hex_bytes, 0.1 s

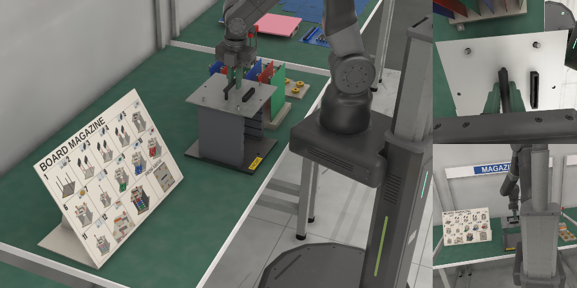R 56 879 1643, 0 100 0, 90 0 -44, 13. Base. Camera 1906, 0 55 83, 100 0 0

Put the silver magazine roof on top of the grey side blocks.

7F181680D800800800FED800800800
